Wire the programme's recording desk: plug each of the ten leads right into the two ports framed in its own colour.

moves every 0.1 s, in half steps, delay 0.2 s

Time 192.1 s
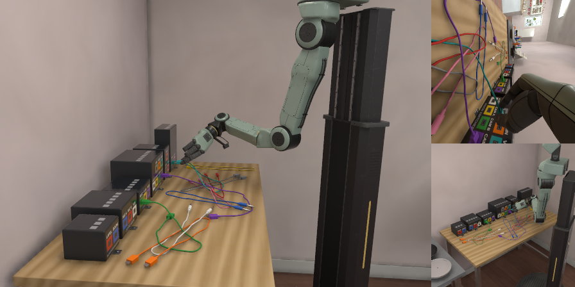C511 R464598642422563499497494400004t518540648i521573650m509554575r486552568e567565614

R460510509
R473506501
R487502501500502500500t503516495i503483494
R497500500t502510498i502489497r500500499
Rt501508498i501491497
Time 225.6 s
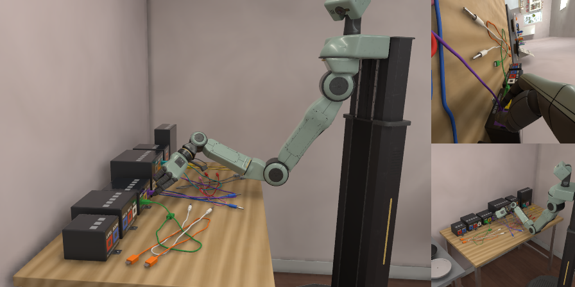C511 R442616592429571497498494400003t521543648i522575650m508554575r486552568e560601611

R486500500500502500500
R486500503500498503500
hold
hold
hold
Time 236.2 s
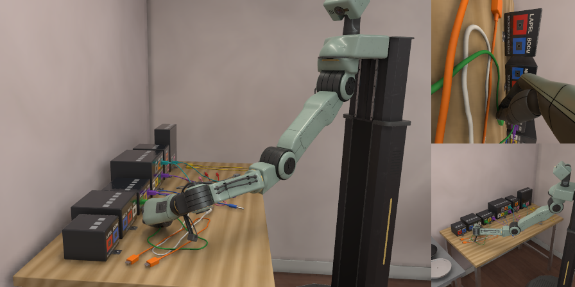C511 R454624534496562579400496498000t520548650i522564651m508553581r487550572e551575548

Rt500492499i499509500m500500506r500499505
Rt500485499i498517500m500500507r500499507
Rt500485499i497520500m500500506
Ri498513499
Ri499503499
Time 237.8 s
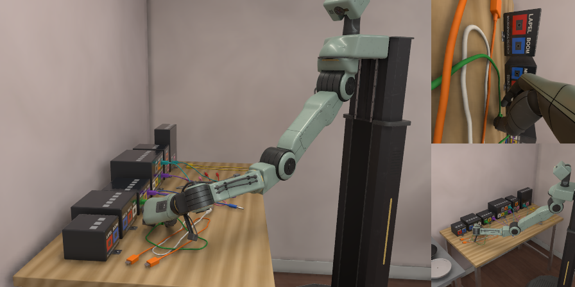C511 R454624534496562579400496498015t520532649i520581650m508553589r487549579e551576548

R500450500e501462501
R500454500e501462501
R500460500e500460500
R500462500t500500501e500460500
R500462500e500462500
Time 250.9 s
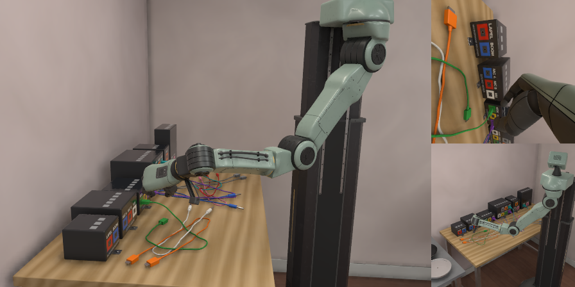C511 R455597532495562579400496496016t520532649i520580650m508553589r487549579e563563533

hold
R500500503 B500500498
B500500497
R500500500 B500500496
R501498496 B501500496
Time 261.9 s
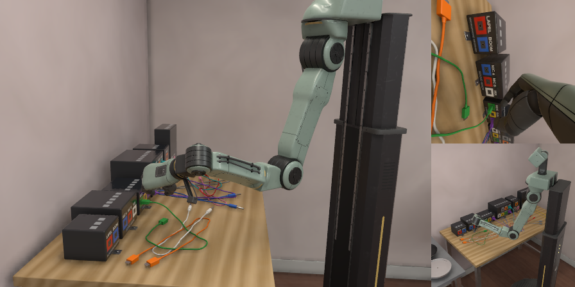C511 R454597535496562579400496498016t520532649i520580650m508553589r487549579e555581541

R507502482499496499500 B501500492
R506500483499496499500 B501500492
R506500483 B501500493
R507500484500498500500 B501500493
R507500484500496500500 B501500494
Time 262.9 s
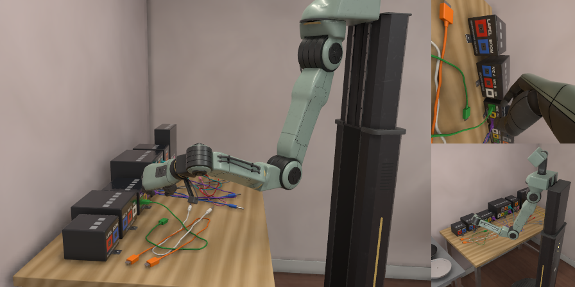C511 R454597533495562578400496497016t520532649i520580650m508553589r487549579e554581541

R503498494 B500500497
R501500496
R501500496500498500500
R500500494
R501500496
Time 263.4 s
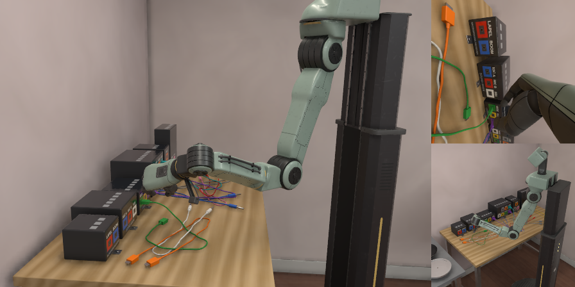C511 R455597533495562578400496497016t520532649i520580650m508553589r487549579e555581541

R501500496
hold
R500500500
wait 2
R497508503500508500500
R494516508500518500500
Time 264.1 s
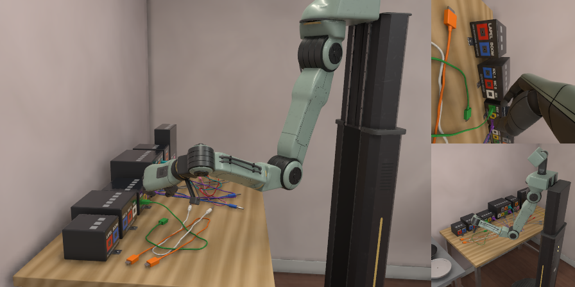C511 R455597532495562578400496496016t520532649i520580650m508553589r487549579e555581541

R490524513500528500500
R487530516500534500500
R484534518500538500500
R484538518500538500500
R489540514500532500500
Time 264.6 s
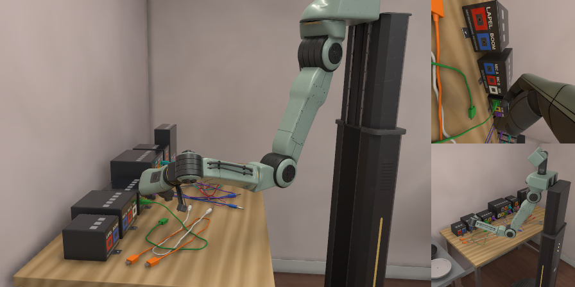C511 R454602534510562578401496516016t520532649i520580650m508553589r487549579e548577537

R493540513500524500500
R496534507499514501500
R499524501
R500512500
R501504501
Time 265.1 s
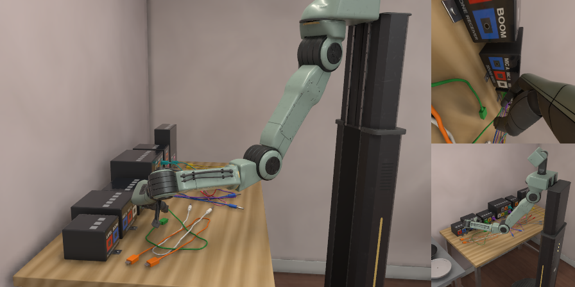C511 R452613538531561573409495542016t520532649i520580650m508553589r487549579e535570532

hold
hold
R503510503
R504520507501500499500
R504528510
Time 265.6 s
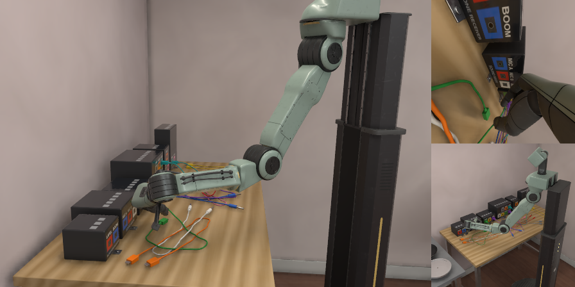C511 R452614538530562573409495542016t520532649i520580650m508553589r487549579e536570532

R504532510
R504530507
R503524503
R500518500
R500514500
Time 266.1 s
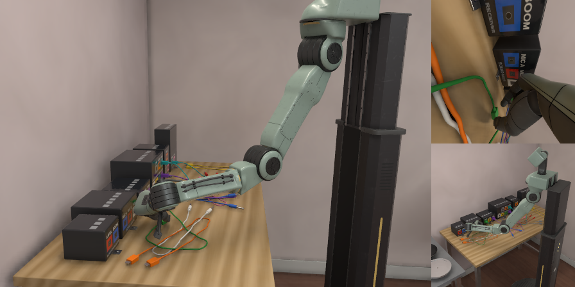C511 R453622540531561573409496542016t520532649i520580650m508553589r487549579e536571533

hold
hold
R500502500500502500500
hold
Rt502499500
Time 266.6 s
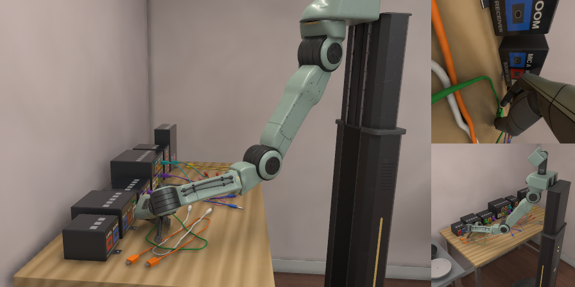C511 R453625540531561573409496542015t518532649i520580650m508553589r487549579e536571533

Rt502502500i500499500
Rt502506500i501496500
hold
Rt501506500i500496500
Rt501506500i500496500
Rt501505500i500496500
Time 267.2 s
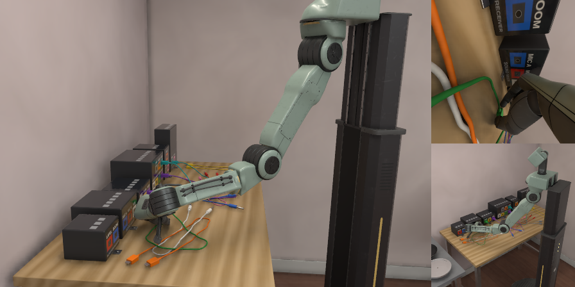C511 R453625540532561573410496543010t518536649i521578650m508553589r487549579e535570532

Rt501501500i500498500
Rt502506498i501495498m500500499
Rt502510497i501491497m500500496r500500496
Rt502509497i501493498
Rt502506498i501495499m500500496
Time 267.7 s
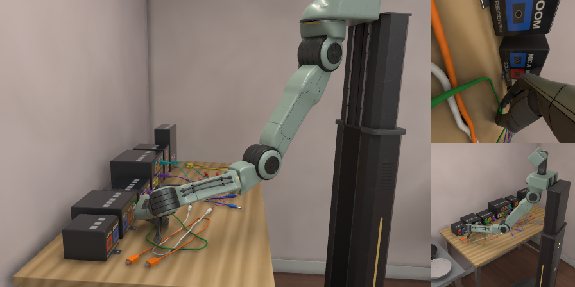C511 R453625540531561573410496543005t518540649i521575650m508553589r487549579e535570532

R500498500m500500496r500500497
R500496500m500500496r500500497
R499494499m500500496r500500497
R499490496m500500496r500501497
R497482494
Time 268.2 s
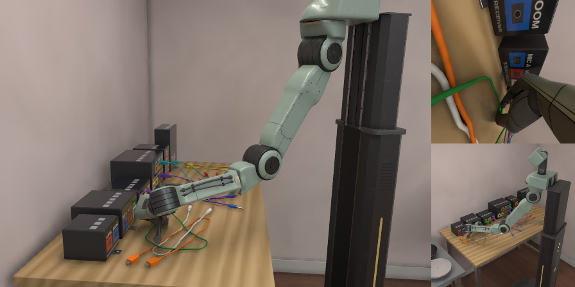C511 R453624540531561573410496543005t519540648i521575650m508553582r487549573e535570532

R496478493
R497476494t500505499m500500499r500501498
R499474496
R499476499
R500480500
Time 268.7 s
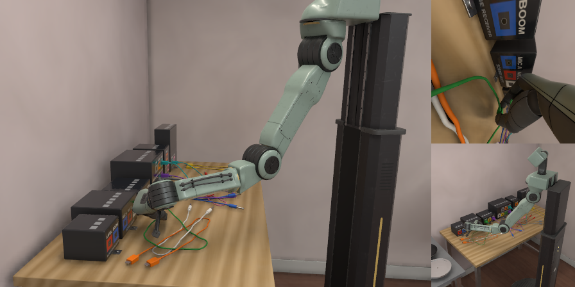C511 R452618538531561573410496543005t519540648i521575650m508553578r487551569e535570532

R501484501
R500490500
R499494501
hold
R500500500
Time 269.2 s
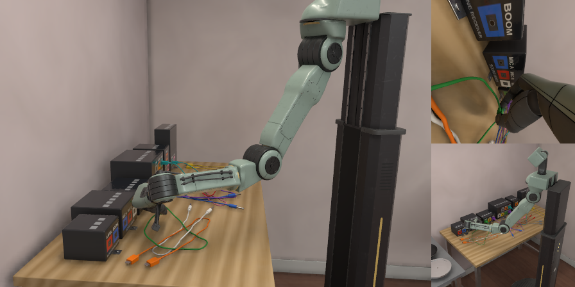C511 R452615538531561573410496543005t518540648i521575650m508553578r487551569e536570532

hold
R500496500t501507498i501493498
R501480501t501508498i501492498m500501498r500501499
R507464504499498501500t501509498i501491498
R517456511496494501500
R528450520496492501500m500500499r500500499
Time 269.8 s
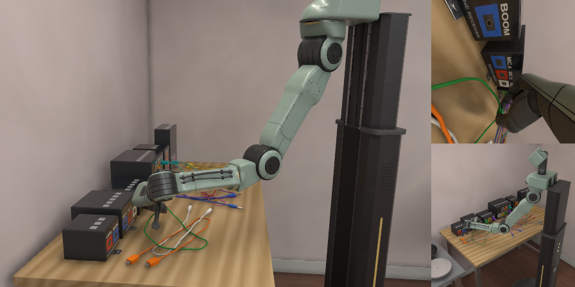C511 R452611539531561573410496542005t519540648i521575650m508554577r487551568e537571533

R537452528496488501500t501510497i501490497
R538456532496484501500t502512496i502488496
R541458535496482501500t502514495i502486495
R541460541497478497500t502516495i502484495
R537462548499470496500t502518494i502483494
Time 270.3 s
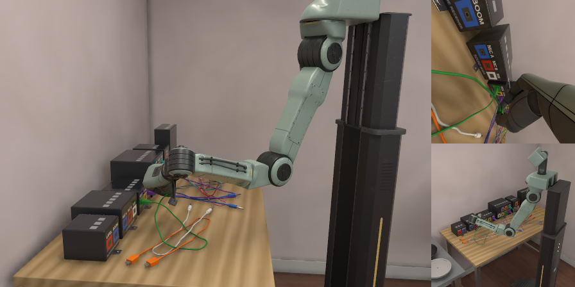C511 R461599545521566572405496531005t518540648i521574650m508554576r487551567e551580542

R535462552499466496500t503520494i503482494
R540464559500462492500
R540464565501456490500
R536468569503452492500
R533472569501452493500
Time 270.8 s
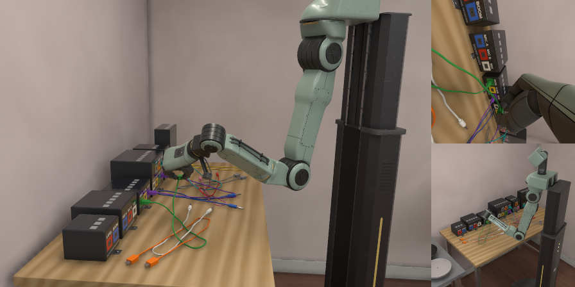C511 R470589558503567574400500504004t518541648i521574650m508554576r487551567e566586553

R527482564500458494500
R520490557501466496500
R516496552503470497500
R511500548501470499500
R510502547499472499500
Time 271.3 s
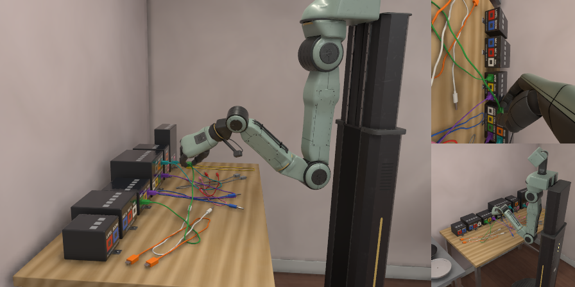C511 R477583576476567570408506463004t518541648i521574650m508554576r487551567e586588563

R509504545499476499500
R507510544499476499500
R504512544496476499500
R503514545496476499500
R500516548496476499500
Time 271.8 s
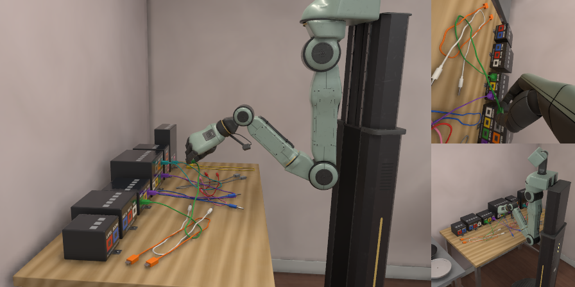C511 R478584589460568561421507440004t518541648i521574650m508554576r487551567e593587561

R500520551496476499500
R497522554496472499500
R493528561496468499500
R490534569496466499500
R485538572494464500500
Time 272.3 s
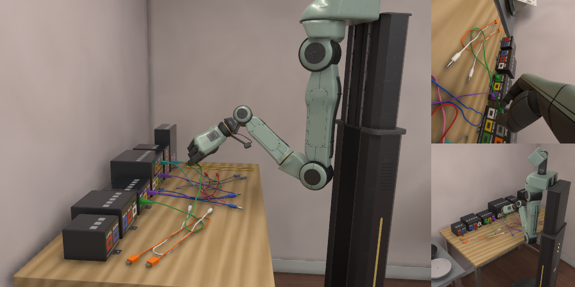C511 R478590603445571544441504420004t518541648i521574650m508554576r487551567e583588563

R478540568494464503500
R472544565497466506500t503516495i503483494
R466544557497470508500t502514496i502485495
R463540548499474510500t502512496i502487496
R460540543499476510500t502515495i502485495
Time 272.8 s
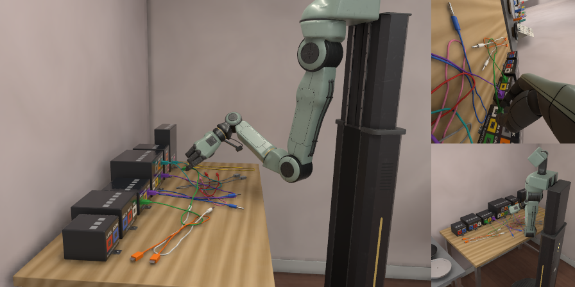C511 R472600620433571522468500405004t518541648i521574650m508554576r487551567e571586577

R458540540499480510500t502518494i503482494
R458538537497484508500t502519494i503481493
R456536535497486508500
R455528531500490506500t503519494
R459520524500496503500t503520494
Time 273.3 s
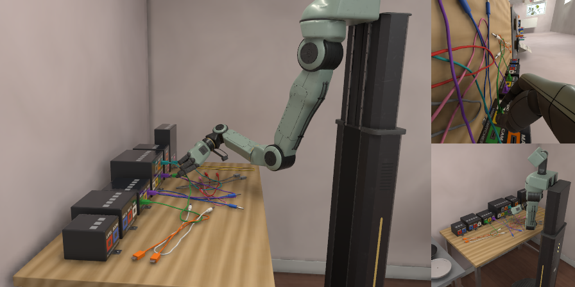C511 R460611631423564504490495401004t518541648i521574650m508554576r487551567e559580594

R468514516
R479508510501500499500
hold
R499500501t503516494i503484495
R500500500t502510497i501490498m500500499
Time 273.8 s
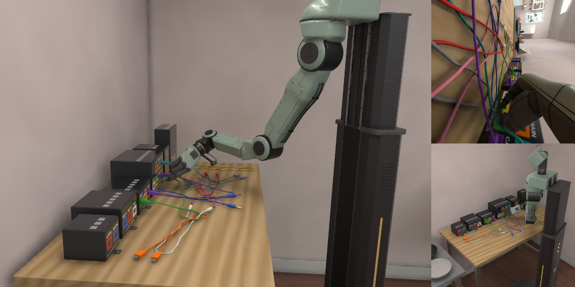C511 R450616637421561500495494400004t518541649i521574650m508554576r487551567e549573603

Rt502509498i501492498
R499500501499500499500t502511497i502489497
R497500503496500499500t502513496i502487496
R494498503494500497500m500500501
R494498503
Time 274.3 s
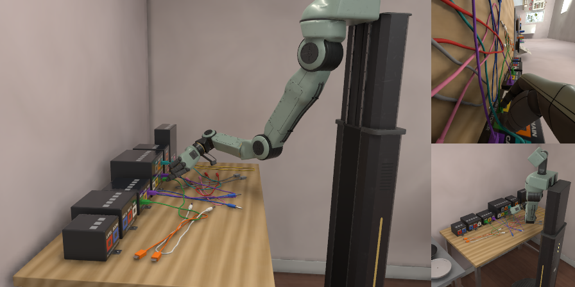C511 R450616637421562500495494400005t519541649i521575650m508554575r487551567e549573603

R493500501t501515495i502485495
R494500500t501513496i502486496
R494500500t502516495i503483495
R493500501t502519494i503480494
R493500501t503522492i504478492
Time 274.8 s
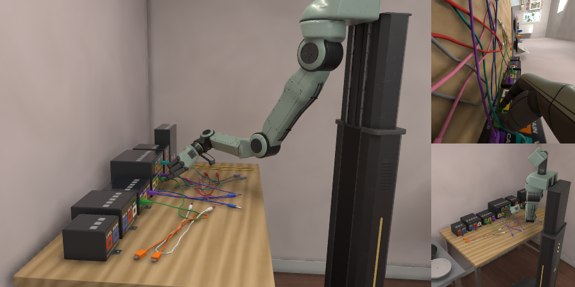C511 R449616638422563498495491401004t519542648i521575650m508554576r487551567e547571605

Rt502524491i504475491
Rt503527490i505472489
hold
hold
Rt503527489
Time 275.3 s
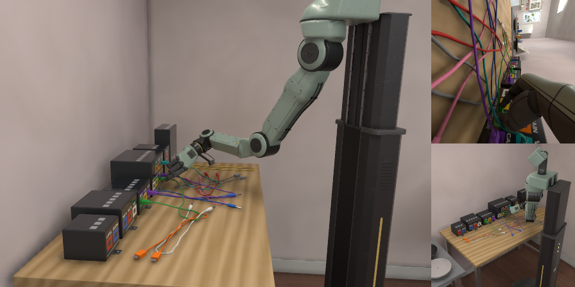C511 R448616638422563498495491401003t520542648i522575650m508554576r487551567e547571605

hold
hold
hold
hold
hold
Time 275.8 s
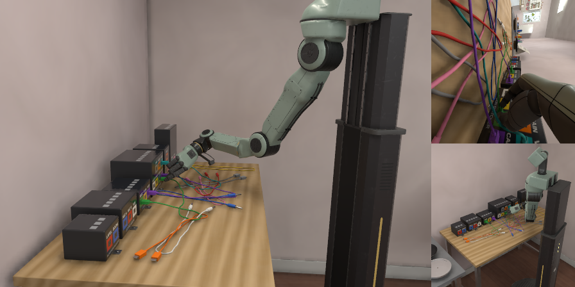C511 R448616638422563498495491401003t520543648i522575650m508554576r487551567e547571605

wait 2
R496500501500498500500
R494500503499496499500t504533486i505466485
R493498504499494499500t504534485i505464484
R492498506499492499500
R489500506499492499500t505535484
R486500506499494499500
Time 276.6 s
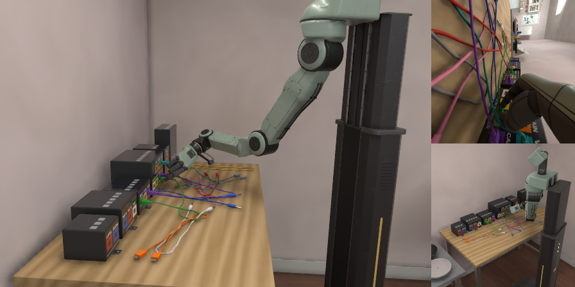C511 R448616638423563496497490400003t519543648i521575650m508554576r487551567e545569607

R487500504500496500500
hold
hold
R493500501
hold
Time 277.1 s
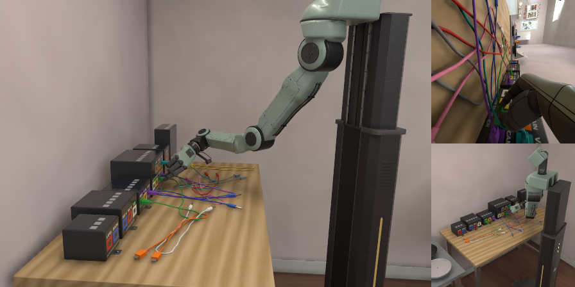C511 R447616639423564492502489401002t521543648i522575650m508554576r487551567e542566611

hold
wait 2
R490500501t504539481i507459479
R489500500t505540480i508458478
R489500500i508457478
R489500500
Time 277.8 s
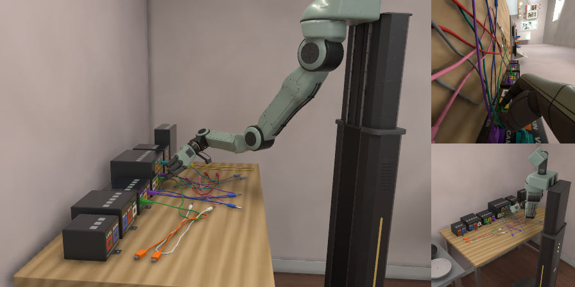C511 R446616639423564492502489401002t521544648i522575650m508554576r487551567e542566611

R490500501
R489500503500496500500
hold
R487500501500500500500
hold
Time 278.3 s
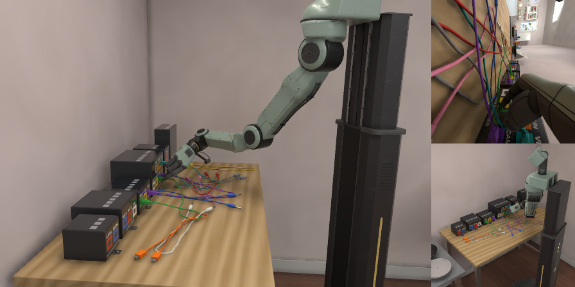C511 R446616639424564490504489401002t521544648i521575650m508554576r487551567e541564612

hold
R486502503
R484502501t504539481i508458479
R484500501501502501500
hold
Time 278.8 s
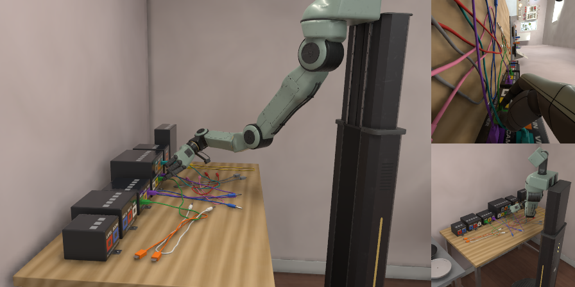C511 R446616639424564491503489401002t521544648i521575650m508554576r487551567e541564612

R490502501500502500500
R494502500
R497500500
R500500500
R503500500t504538481i507459480
